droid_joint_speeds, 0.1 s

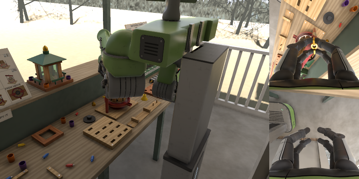R joints 85 -21 67 66 123 144 122, 113 -582 114, 0 -1 -100, 10 -99 1, 19, tips 19 -18 146, 18 17 146, -18 18 147, -18 -17 147. L joints -43 59 35 13 129 137 20, 526 -224 301, -1 0 -100, 88 48 -1, 1, tips 18 7 147, 18 -9 147, -18 -7 146, -18 11 146. Torso joints 711. Base. Camera -246 657 785, 47 -76 -44, -84 -55 5

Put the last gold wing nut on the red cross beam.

[0.00, 0.00, 0.00, 0.00, 0.00, 0.00, 0.00, 0.85, 0.000, 0.000, 0.000, 0.000, 0.000, 0.000, 0.000, 0.000, 0.000, 0.000, 0.000, 0.000, 0.00, 0.00, 0.00, 0.00, 0.00, 0.00, 0.00, 0.98, 0.000, 0.022, 0.006, 0.000, -0.032, 0.006, 0.000, -0.027, 0.006, 0.000, 0.027, 0.006, 0.000, 0.000, 0.000, 0.00]
